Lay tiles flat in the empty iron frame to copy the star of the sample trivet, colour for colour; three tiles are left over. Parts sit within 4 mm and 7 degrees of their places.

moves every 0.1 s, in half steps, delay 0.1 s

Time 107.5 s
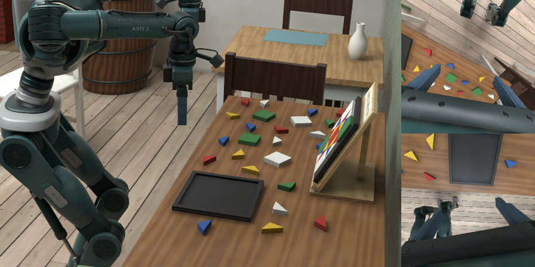C525 R495659609501600499504499400110e424599585 L497647698499600500497500600110e478602770

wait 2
L505500498499502497500
L513502494496506494500
L521502489493508491500
L528502487490512486500
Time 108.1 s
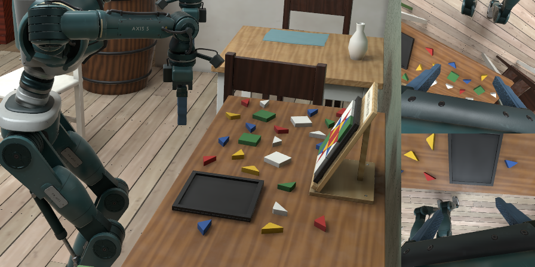C525 R495659609501600499504499400110e424599585 L498647697502600498499502600110e478602770

L538502482488516481500e499498508
L546500478485520476500e499496508
L554496475485524471500e500500511
L561492473484530467500e502506511
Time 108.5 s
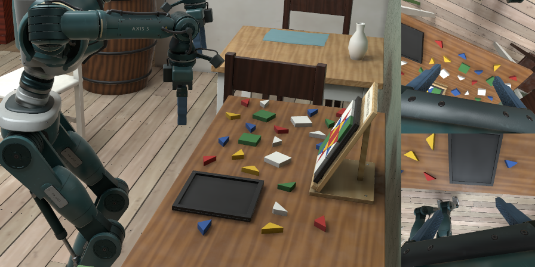C525 R495659609501600499504499400110e424599585 L506647693514598489511509599110e478602771

L566488471486534461500e500504513
L570480470487538455500e500500513
L572470466489542449500
L572460466491546442500
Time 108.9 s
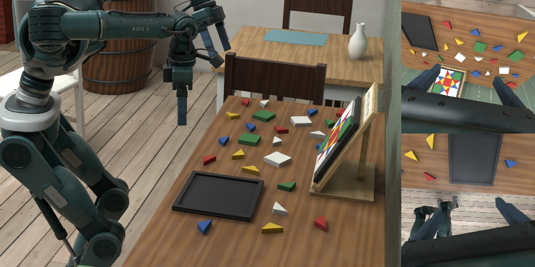C525 R495659609501600499504499400110e424599585 L520645687536589473538513592110e478603774

L568452465496550435500
L560444464500554430500e499504521
L550436463504558423500e499502521
L536430464509558416500
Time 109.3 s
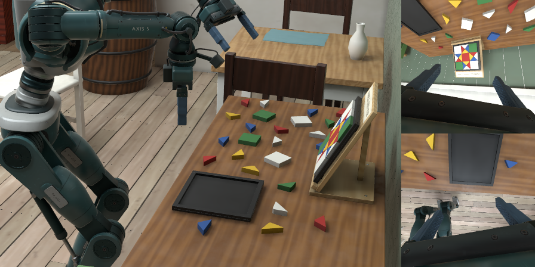C525 R495659609501600499504499400110e424599585 L535633678560562449573485567110e479604777

L519428464513560411500
L502430465519560407500
L485434465521560401500
L465440466523560396500
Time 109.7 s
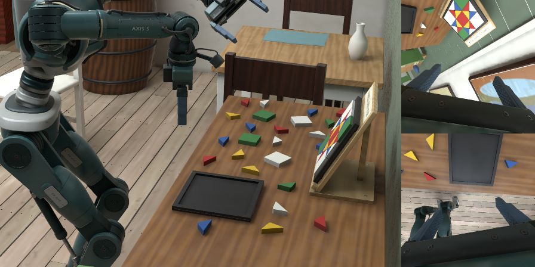C525 R495659609501600499504499400110e424599585 L538618671561527426566430529110e478605782

L453448470527558389500
L444458473529554385500
L442474479528550382500
L444494484527546384500
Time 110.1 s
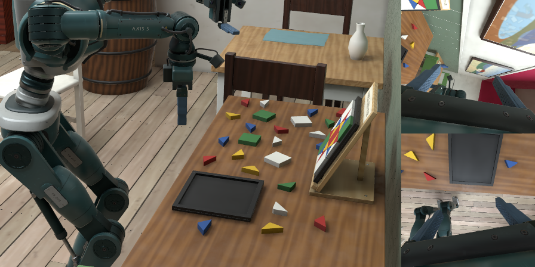C525 R495659609501600499504499400110e424599585 L528608664536502407495400496110e478606785

L448514492529544389500
L452534498531542392500
L457554506534544395500
L465574515536544400500
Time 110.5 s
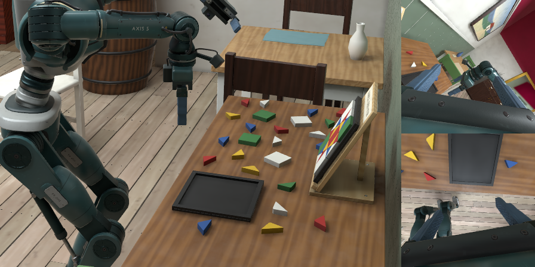C525 R495659609501600499504499400110e424599585 L517613663505506400421439492110e479611785

L476588525537544405500e503516497
L488598538539546410500e503520499
L499602549543546418500e504518495
L509602558544544425500e504514495
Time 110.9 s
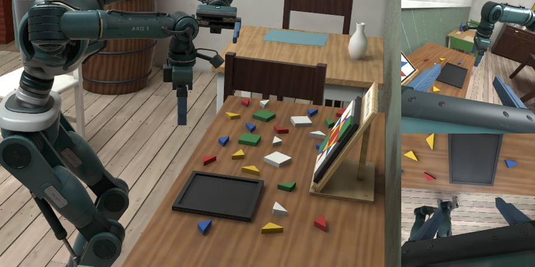C525 R495659609501600499504499400110e424599585 L513629669488532406401496512110e480614784

L518600568546544432500e501508498
L528594576545544440500e501508496
L532586582546544449500e502512494
L535578587548540456500e501512496
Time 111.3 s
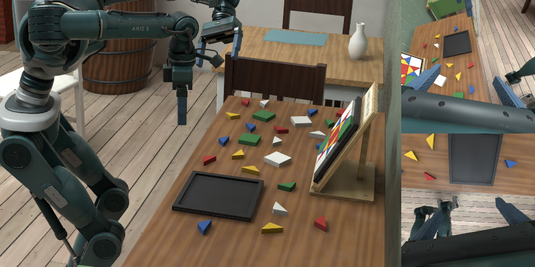C525 R495659609501600499504499400110e424599585 L517653685486570431424537553110e480617784

L535568587548536462500e502510494
L535556587545534469500e502510494
L531544584540532476500e501506496
L528534580539528480500e501504498
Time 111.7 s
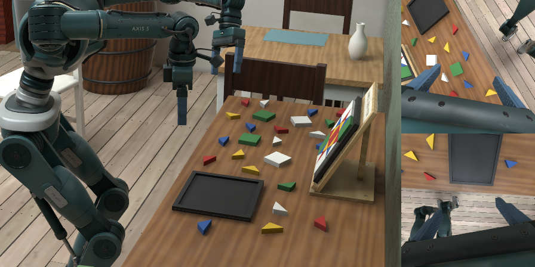C525 R495659609501600499504499400110e424599585 L525666704492592461452531582110e481620783

L527528573537522486500e499506497
L523520566532518488500e501504498
L518514557529516491500e501504498
L514510550524514494500e504506495
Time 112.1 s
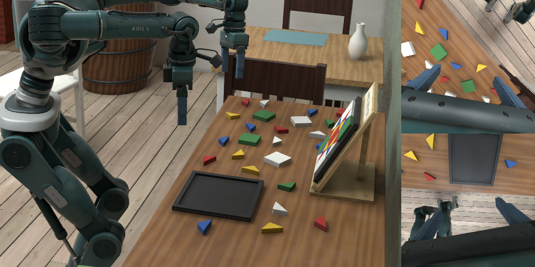C525 R495659609501600499504499400110e424599585 L530672719498599486469513594110e481621783

L512508538518510496500e501502498
L509506529513508498500e501502498
L505502517509504499500e501502496
L502500507504502499500
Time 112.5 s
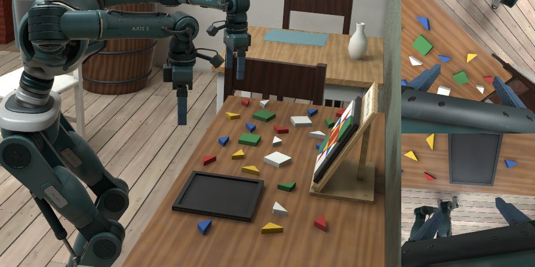C525 R495659609501600499504499400110e424599585 L532673727500600498477501597110e481622783

hold
hold
hold
L500516500500512500460
L500536500502526501460
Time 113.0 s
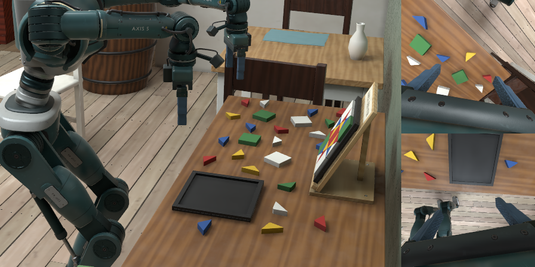C525 R495659609501600499504499400110e424599585 L532673727500600500478500598110e481622783

L500564500502544501460
L500586500500560500460
L499596502500566500460
L499592502500560500467
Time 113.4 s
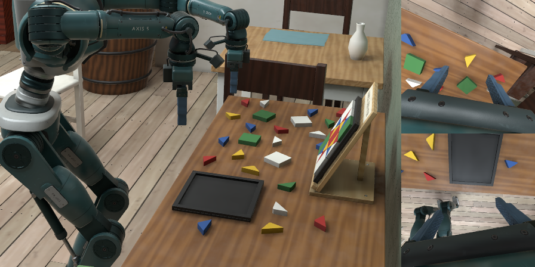C525 R495659609501600499504499400110e424599585 L532688728500600500514500599075e481628782

L500570500500542500500
L500546500501522498500
L501522498
L500508500500502500500
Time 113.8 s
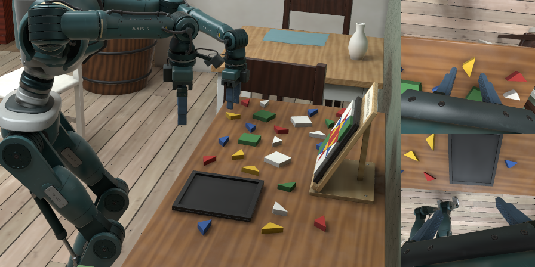C525 R495659609501600499504499400110e424599585 L532702728500600500540500592047e481636781

hold
L500498500
hold
hold
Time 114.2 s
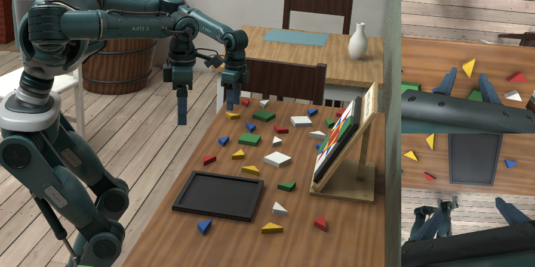C525 R495659609501600499504499400110e424599585 L532702728500600500540500592047e481636781

hold
L498510499498500499492
L496520499
L497530501
L498532499
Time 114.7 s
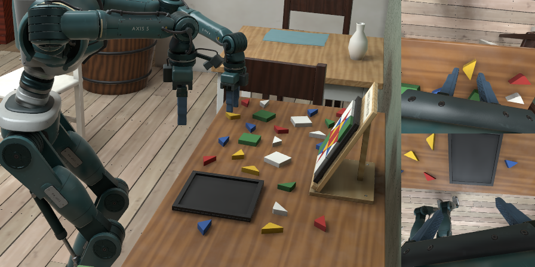C525 R495659609501600499504499400110e424599585 L532705727500600499540500592039e480637782

L498528499
L498518499
L500508500
hold
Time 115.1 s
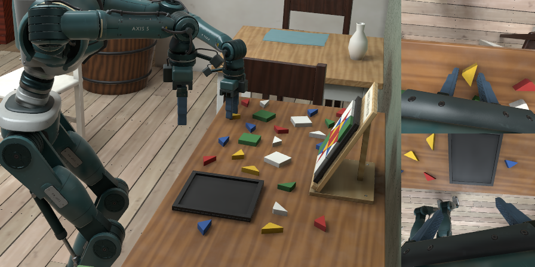C525 R495659609501600499504499400110e424599585 L531710727500600500540500592039e480640781

hold
L500500500500500500480
hold
hold
hold
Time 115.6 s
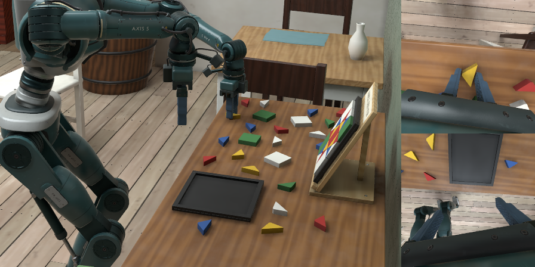C525 R495659609501600499504499400110e424599585 L532710728500600500540500592025e480640781

hold
L500496500
L500492500
L500484500
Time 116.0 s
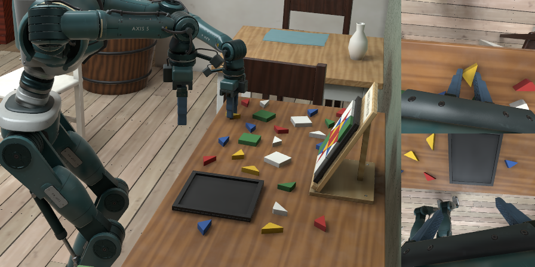C525 R495659609501600499504499400110e424599585 L532709728500600500540500592024e480640781

L500472500
L500458500
L500448500
L500454500
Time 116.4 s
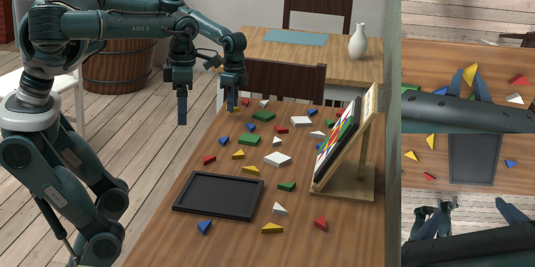C525 R495659609501600499504499400110e424599585 L531702727500600499540500592024e480637782

L500468500
L500486500
L500496500
hold
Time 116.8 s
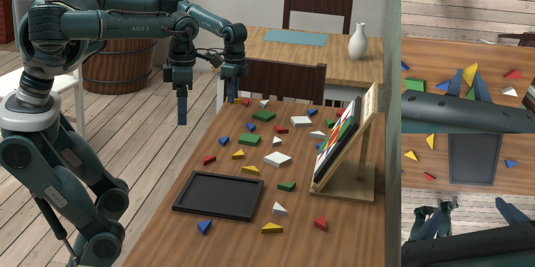C525 R495659609501600499504499400110e424599585 L531697728500600500540500592024e481634783

hold
L488500509
L477500515
L476500519
L479500516
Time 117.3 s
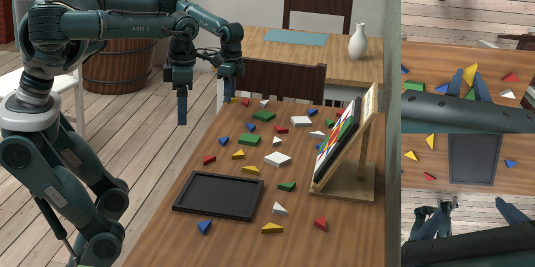C525 R495659609501600499504499400110e424599585 L529697729500600500540500592024e480634786

L486500510
hold
hold
hold
B503499497
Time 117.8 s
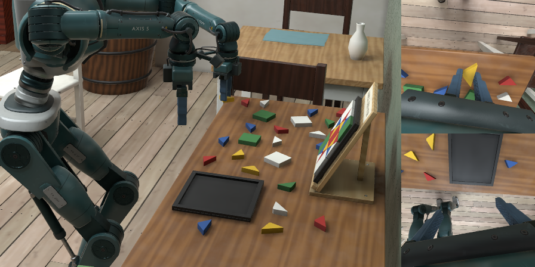C525 R495659609501600499504499400110e424599585 L526697731500600500540500592024e479633790

B512497487
B524493472
B537488457
B547484446
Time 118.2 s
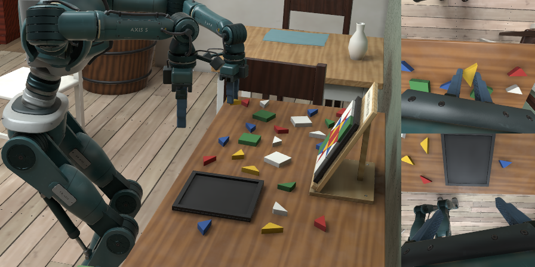C525 R496659602501600499498499400110e424599583 L534696723500600499545500589024e487633786

B554482438
B559480432
B560479430
B558480432
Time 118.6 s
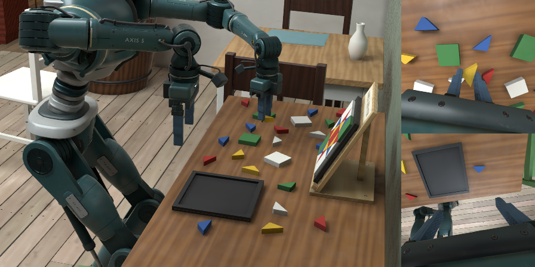C525 R497659576501600499480499402110e422599572 L557697688500600500561500579024e521633760

B554482437
B547484445
B538487456
B526492469
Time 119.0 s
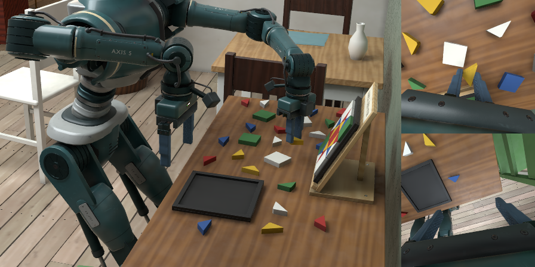C525 R494659555500600499464499407110e419599561 L571697655500600500573500568024e551633727

B513496484
hold
hold
hold
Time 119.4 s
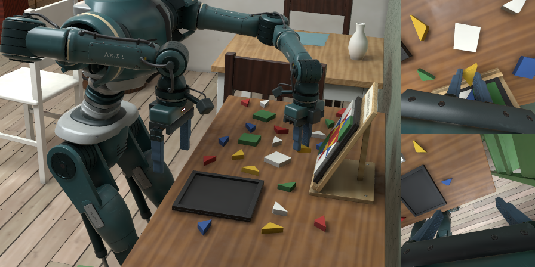C525 R491659547500600499459499409110e417599558 L574697643500600500577500564024e559633716

hold
hold
hold
L493500495500488500500
L486500491500472500500
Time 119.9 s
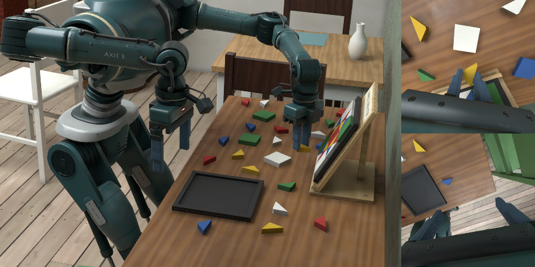C525 R491659547500600499459499409110e417599558 L574697643500600500577500564024e559633717

L478502486500452500500
L471502481500436500500
L464502476500426500500
L461500473500422500500
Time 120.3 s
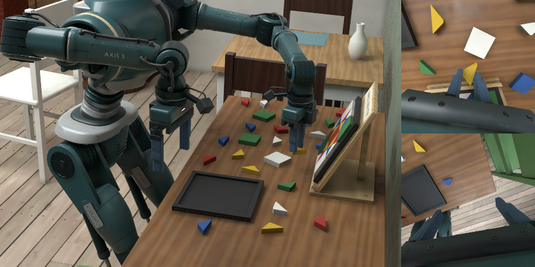C525 R492659547500600499459499409110e417599558 L570697640500600500552500585024e558634714

L461500473499418502500
L461502473499418502500
L462502476500418500500
L461502473498418499500
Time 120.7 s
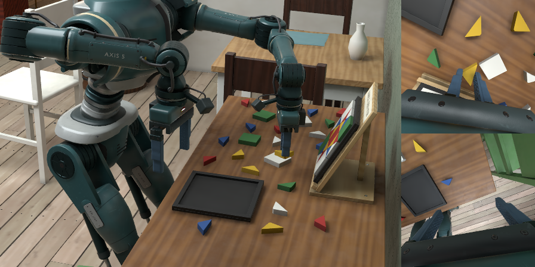C525 R492659547500600499459499409110e417599558 L562697635500600500495500600024e557635709

L461502473498418499500
L461502473499418502500
L462502476499418502500
L462502476500416500500
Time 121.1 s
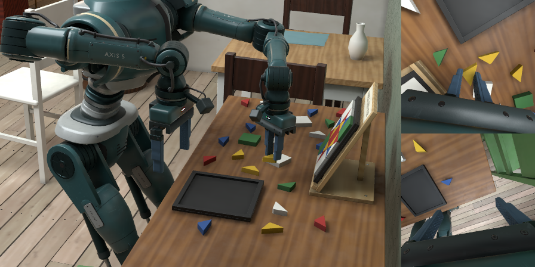C525 R492659547500600499459499409110e417599558 L553697629500600500439500579024e555636704

L461500473500418500500
L461500473500418500500
L461502473498418499500
L463502474498418499500
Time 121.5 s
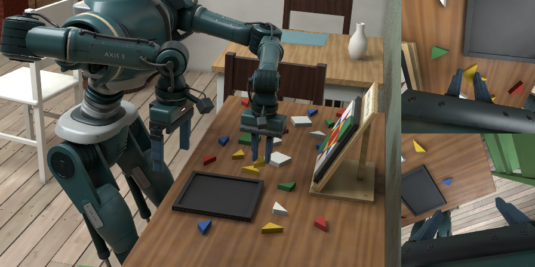C525 R492659547500600499459499409110e417599558 L545698623500600500405500530024e552637698

L462502476499418502500
L460502475499416502500
L461502473500416500500
L461502473500418500500
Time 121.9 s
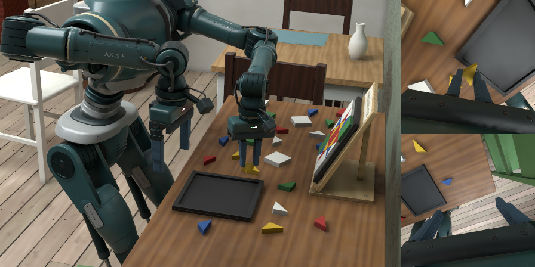C525 R492659547500600499459499409110e417599558 L536698618500600500405500470024e548639692

L463504474500418500500
L462504476500418500500
L464506476498424499500
L468508478498432499500
